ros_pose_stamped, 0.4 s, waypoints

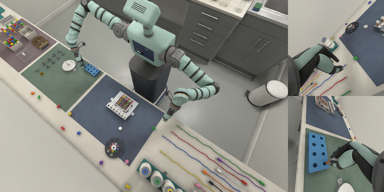R 395 -461 77, 0 0 -100, 70 71 0, 7, tips 13 29 104, 20 46 106, 6 51 105. L 403 397 191, 0 0 -100, -100 -9 0, 7, tips 13 -25 104, 13 -53 106, 6 -37 62. Base. Camera 629 411 1012, -30 -24 -92, -59 81 -2
right_pose: {position: {x: 0.3955, y: -0.4606, z: 0.0766}, orientation: {x: 0.381, y: 0.925, z: -0.002, w: 0.001}}
right_gripper: {position: 0.0068}
right_thumb: {thumb_x: 0.0126, thumb_y: 0.0291, thumb_z: 0.1041}
right_index: {index_x: 0.0200, index_y: 0.0462, index_z: 0.1055}
right_middle: {middle_x: 0.0057, middle_y: 0.0507, middle_z: 0.1047}
left_pose: {position: {x: 0.4026, y: 0.3973, z: 0.1913}, orientation: {x: 0.737, y: -0.676, z: 0.002, w: 0.001}}
left_gripper: {position: 0.0073}
left_thumb: {thumb_x: 0.0126, thumb_y: -0.0252, thumb_z: 0.1043}
left_index: {index_x: 0.0127, index_y: -0.0534, index_z: 0.1055}
left_middle: {middle_x: 0.0057, middle_y: -0.0367, middle_z: 0.0625}
base: {forward: 0.0000, left: 0.0000, turn_left: 0.000}

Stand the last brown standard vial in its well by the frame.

right_pose: {position: {x: 0.3956, y: -0.4588, z: 0.1086}, orientation: {x: 0.383, y: 0.924, z: -0.002, w: 0.000}}
right_gripper: {position: 0.0000}
right_thumb: {thumb_x: 0.0135, thumb_y: 0.0331, thumb_z: 0.1029}
right_index: {index_x: 0.0197, index_y: 0.0443, index_z: 0.1046}
right_middle: {middle_x: 0.0055, middle_y: 0.0490, middle_z: 0.1046}
left_pose: {position: {x: 0.4023, y: 0.3977, z: 0.1913}, orientation: {x: 0.737, y: -0.676, z: 0.002, w: 0.001}}
left_gripper: {position: 0.0074}
left_index: {index_x: 0.0124, index_y: -0.0533, index_z: 0.1055}
left_middle: {middle_x: 0.0056, middle_y: -0.0368, middle_z: 0.0626}
base: {forward: 0.0000, left: 0.0001, turn_left: 0.000}
